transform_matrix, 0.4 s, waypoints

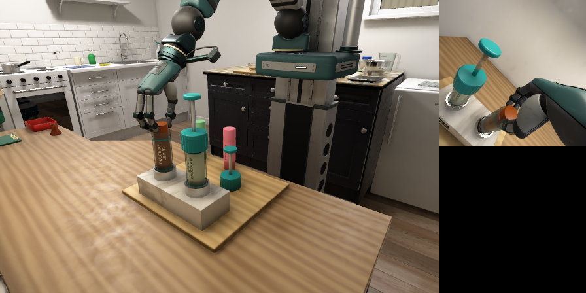R 675 49 192, 1 -2 -100, 100 9 1, 26, tips 16 24 124, 24 64 125, 6 66 124. Base. Camera 976 530 365, -66 -65 -38, -70 72 -2
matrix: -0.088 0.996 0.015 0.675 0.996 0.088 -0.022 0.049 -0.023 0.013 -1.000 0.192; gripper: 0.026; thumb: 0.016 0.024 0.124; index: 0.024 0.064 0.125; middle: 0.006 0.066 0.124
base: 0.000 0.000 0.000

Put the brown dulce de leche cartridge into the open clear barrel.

matrix: -0.073 0.997 0.005 0.675 0.997 0.073 -0.017 0.049 -0.017 0.003 -1.000 0.192; gripper: 0.037; thumb: 0.016 0.017 0.124; index: 0.025 0.073 0.125; middle: 0.006 0.074 0.125
